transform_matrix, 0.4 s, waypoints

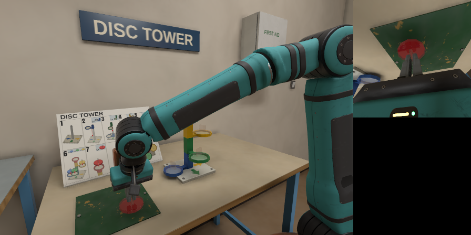R 258 621 37, 33 7 -94, -20 98 0, 5. Camera -235 631 369, 93 -31 -18, -32 -95 -2
matrix: -0.921 -0.203 0.333 0.258 -0.191 0.979 0.068 0.621 -0.340 -0.001 -0.940 0.037; gripper: 0.005

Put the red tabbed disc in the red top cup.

matrix: -0.916 -0.228 0.330 0.272 -0.215 0.974 0.076 0.598 -0.338 -0.002 -0.941 0.104; gripper: 0.000
